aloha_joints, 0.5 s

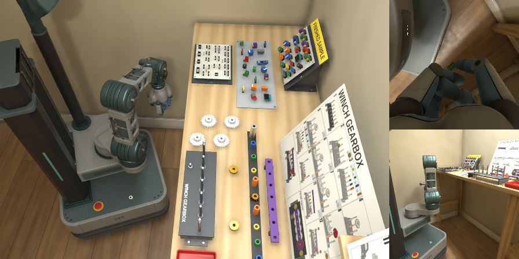R joints 62 -115 -3 122 1 61 73, 314 83 538, 0 0 -100, 93 -36 0, 0, tips 0 14 139, 17 0 160, 0 -20 98, -17 0 160. Torso joints 131. Base. Camera 178 -912 1725, 17 57 -81, 96 -29 -1
[1.078, -2.003, -0.059, 2.132, 0.009, 1.070, 1.281, 0.00, 0.000, 0.014, 0.139, 0.017, 0.000, 0.160, 0.000, -0.020, 0.098, -0.017, 0.000, 0.160, 0.131, 0.000, 0.000, 0.000]

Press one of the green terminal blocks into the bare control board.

[1.079, -2.004, -0.051, 2.139, 0.010, 1.057, 1.281, 0.00, 0.000, 0.018, 0.137, 0.014, 0.000, 0.159, 0.000, -0.023, 0.097, -0.014, 0.000, 0.159, 0.181, 0.000, 0.000, 0.000]
